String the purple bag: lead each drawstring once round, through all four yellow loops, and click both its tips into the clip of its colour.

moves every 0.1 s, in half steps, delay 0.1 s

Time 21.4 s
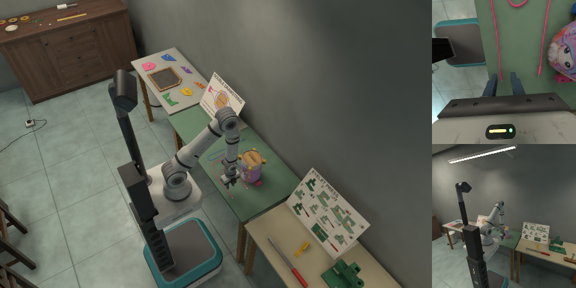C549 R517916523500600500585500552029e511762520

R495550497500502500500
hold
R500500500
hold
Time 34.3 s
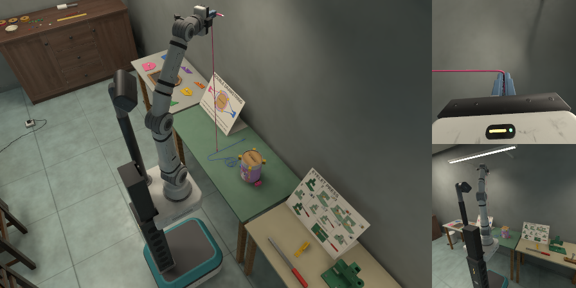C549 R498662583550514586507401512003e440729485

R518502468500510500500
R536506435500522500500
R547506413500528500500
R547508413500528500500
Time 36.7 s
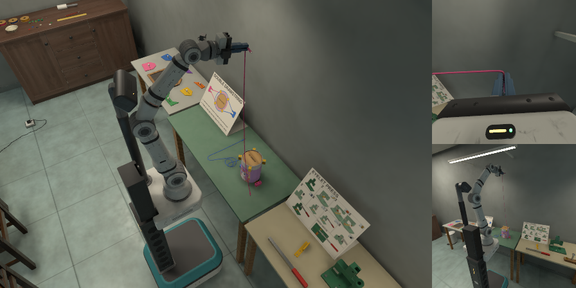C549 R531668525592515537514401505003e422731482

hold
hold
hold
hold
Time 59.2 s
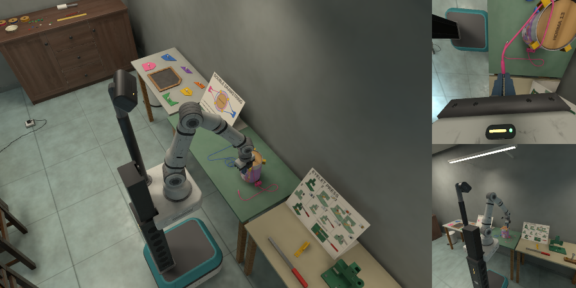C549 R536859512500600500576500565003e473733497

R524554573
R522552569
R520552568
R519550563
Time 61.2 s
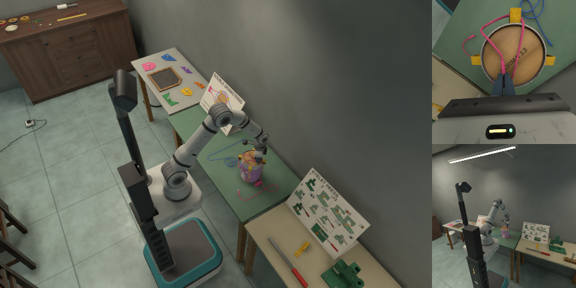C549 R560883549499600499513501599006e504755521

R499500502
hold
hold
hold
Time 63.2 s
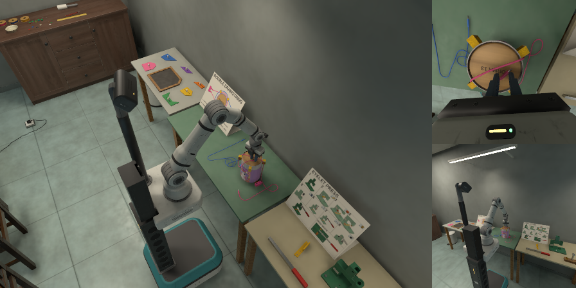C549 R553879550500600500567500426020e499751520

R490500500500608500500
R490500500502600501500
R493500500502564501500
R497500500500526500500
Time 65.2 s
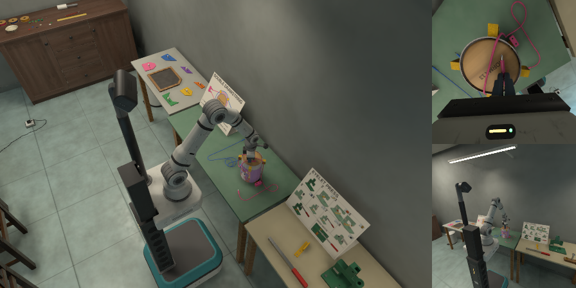C549 R547882549500600500497500400003e497750521

hold
hold
R486484495509504504500
R470470486520508509500
R453476476531512515500
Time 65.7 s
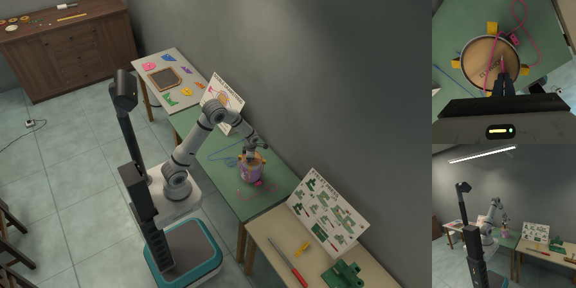C549 R545881549498600504495504400003e497749520

R442494474538516519500
R441508476542516517500
R447512477545514510500
R462520481546512498500
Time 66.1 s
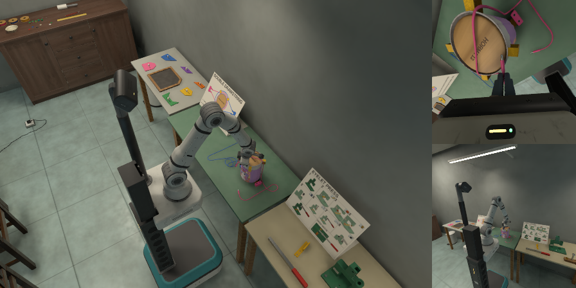C549 R534880544489595531483529406003e494745510

R479526488544512487500
R495532494541512477500
R502532497537514472500
R506524495525510479500
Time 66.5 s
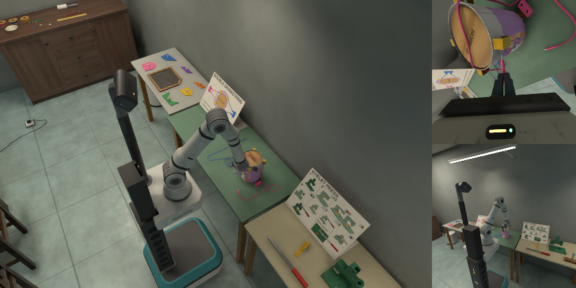C549 R530885541501581558480557420003e500747502

hold
R502500501502500497500
hold
hold
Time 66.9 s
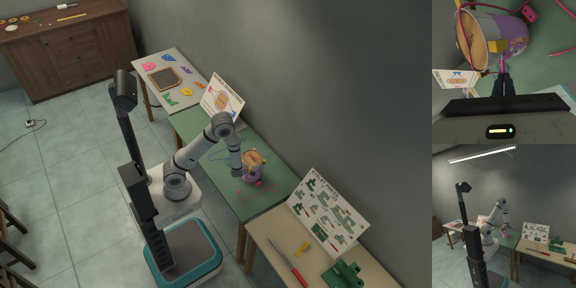C549 R531887541509576564482565426003e506751500

hold
R516500499510506493500
R531502498518510486500
R537504492519508487500
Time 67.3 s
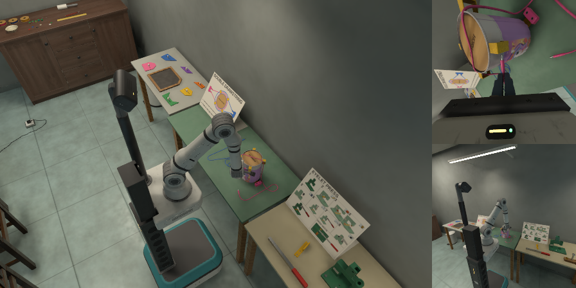C549 R533887541513573567482568429003e507752499

R536502491519504491500
R527502492513502495500
R525504493510500497500
R520504497
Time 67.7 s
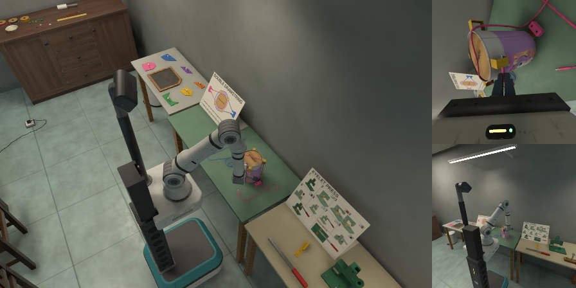C549 R539888539519564574484577438003e514758495

R515506496502500501514
R510504497500500500506
hold
hold
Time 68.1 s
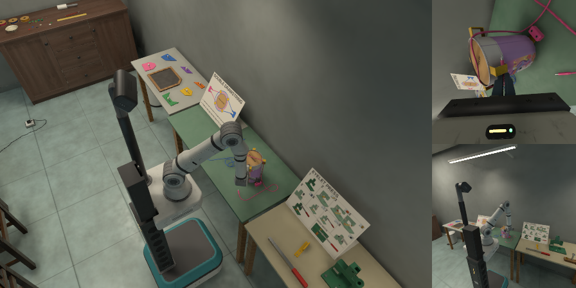C549 R542889539519563575485578439007e516760494

hold
hold
R496490488497500500500
R491480474493500503500
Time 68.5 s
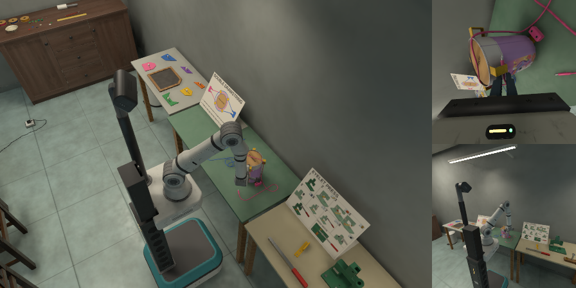C549 R542889539519563575485577439008e516760494

R489476467490500503500
R493478468490500503500
R517488476492500501500
R544494482
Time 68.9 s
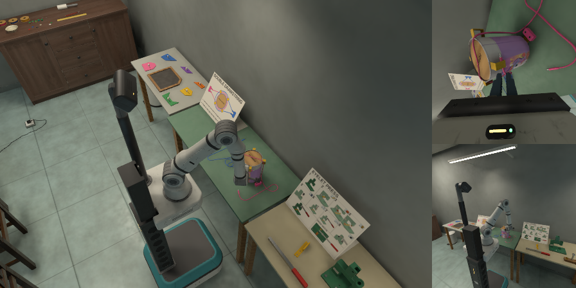C549 R541884532518568571483573434008e510754491

R559500486497500500500
R556500486
R536500491
hold
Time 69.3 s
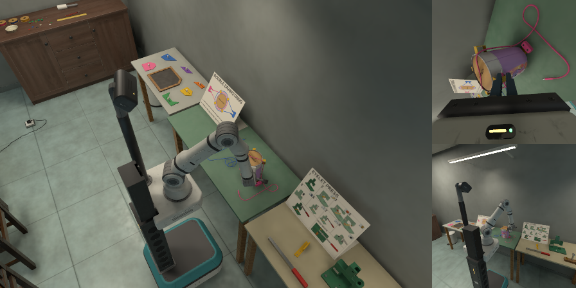C549 R552884530517569570483572433008e511755489

hold
hold
hold
R502500501
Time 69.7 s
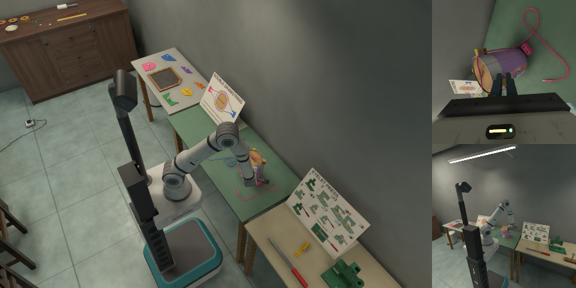C549 R552884529517569570483572433008e512756489

R505506511
R508512520503500500500
R508516527
R507516525503500500500
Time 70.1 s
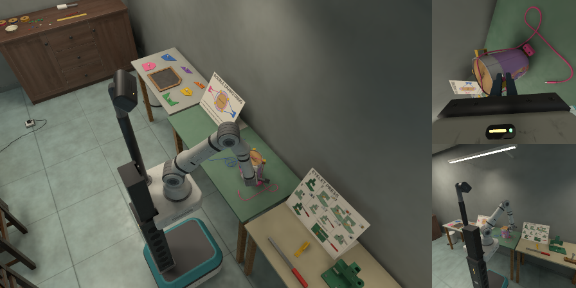C549 R554886532518569571483573434008e513757490

R505514521503500500500
R504512515
R503508510
R502502504501500498500
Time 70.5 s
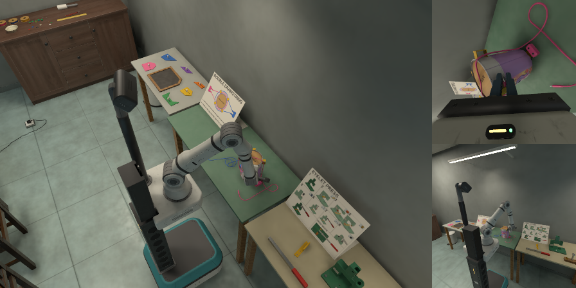C549 R555889536518568572484574435008e516760493

hold
hold
hold
R500500500500500500492
hold
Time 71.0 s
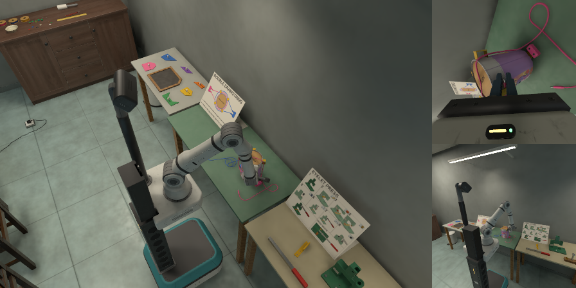C549 R555889536518567572484574435008e516761493

hold
hold
hold
hold
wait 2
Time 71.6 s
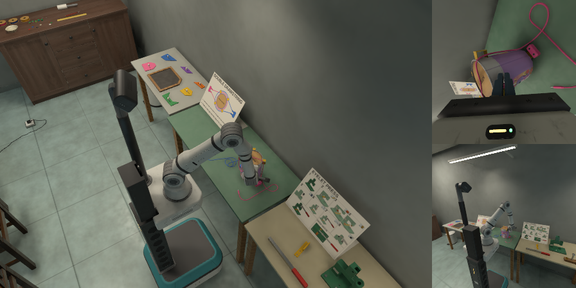C549 R555889536518567572484574435003e516761493

R511498495484492513500
R525496488468486524500
R539492483459484530500
R543490481456486530500
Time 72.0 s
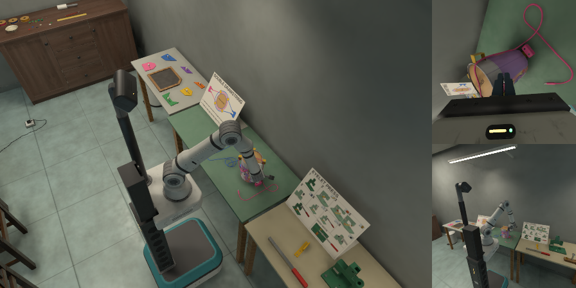C549 R558888535506578563481563424003e515759495

R547478479457486526500
R548466477459488520500
R551452477463486508500
R552440478468484497500
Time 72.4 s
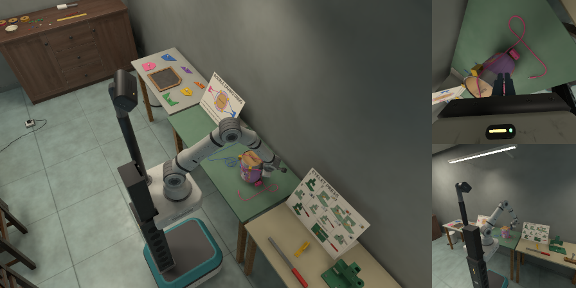C549 R568883531487592538481535408003e514759499

R555432480473482490500
R555430480475482487500
R555432480475482487500
R555432480475480487500
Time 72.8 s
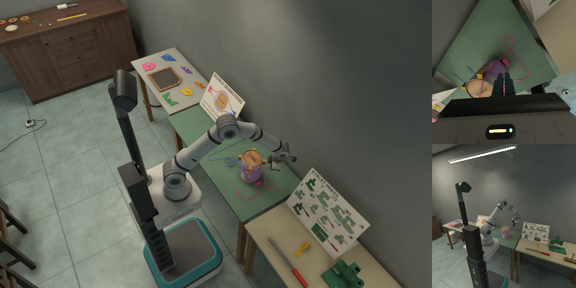C549 R579870527490598518495517402003e512757502

R557432482476480485500
R553434484477480484500
R533458489485488490500
hold
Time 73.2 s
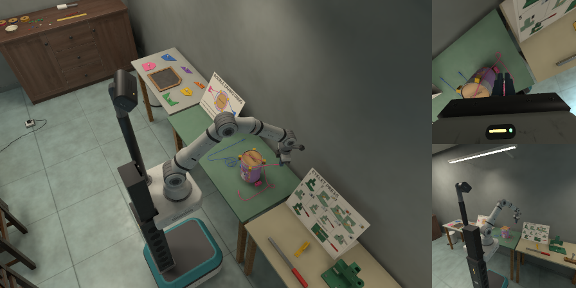C549 R590856524499600501510501400003e510755505

R501500498
hold
hold
hold
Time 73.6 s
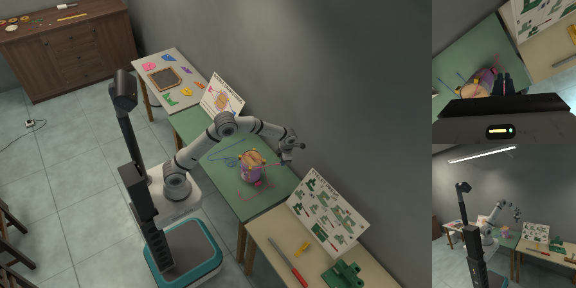C549 R591855523500600500510500401003e510755505

R487510508500476500500
R471520516500452500500
R462524522500440500500
R462522522500440500500
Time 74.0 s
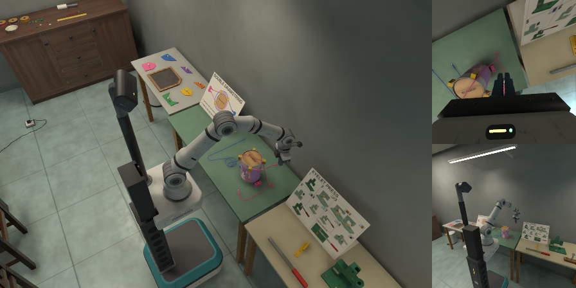C549 R587858525500600500531500405003e509754506

R465522522500440500500
R465522522500442500500
R463524521500442500500
R463524521500440500500
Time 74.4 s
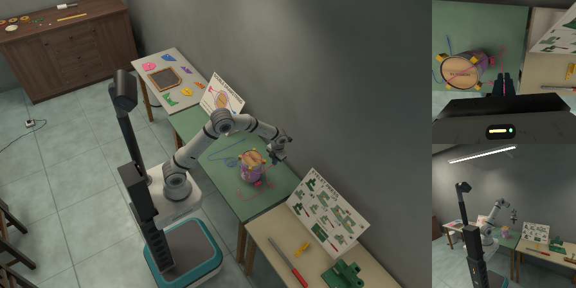C549 R580863530500600500567500426003e506753508

R463524521500440500500
R465522522500440500500
R465522522500442500500
R463522521500442500500
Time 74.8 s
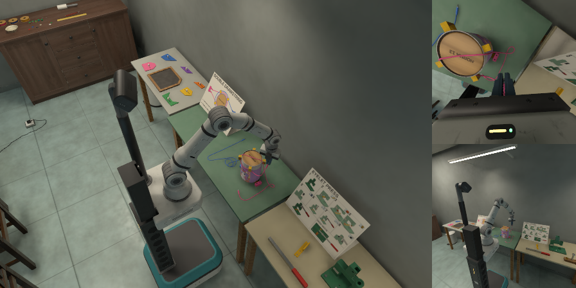C549 R572868534500600500592500461003e503751510

R462522522500440500500
R462522522500440500500
R460522526500442500500
R458522529500442500500
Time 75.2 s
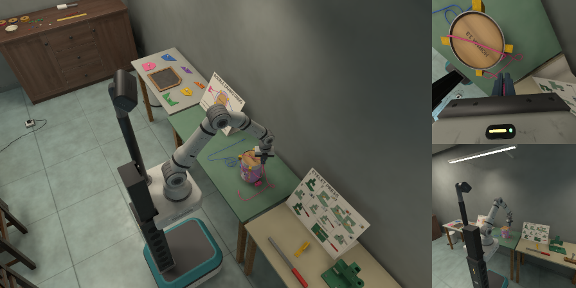C549 R565872539500600500600500502003e501750513

R453518535500440500500
R448516539500440500500
R444514544500442500500
R446516542500444500500
